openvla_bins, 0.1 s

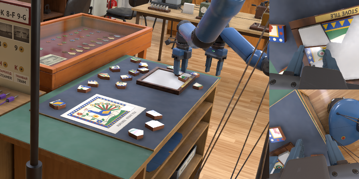R 385 -90 1976, -10 92 37, 72 32 -61, 51. L 228 -93 2018, -6 91 40, -75 22 -62, 44. Base. Camera 687, 10 -92 -37

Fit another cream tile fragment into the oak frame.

128 128 128 128 128 128 137 128 128 128 128 128 128 161 128 128 128
